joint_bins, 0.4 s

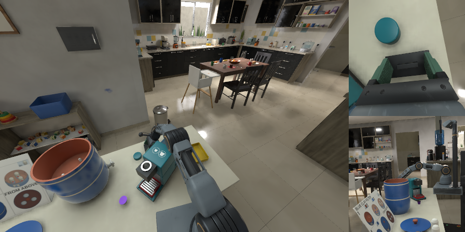R joints -12 71 59 -137 -57 -113, 620 229 33, -9 57 -82, 99 15 0, 74. Torso joints 470. Base. Camera 24 148 780, 77 -17 -62, -22 -98 0

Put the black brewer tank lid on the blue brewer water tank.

128 128 128 128 128 128 96 128 128 128 128
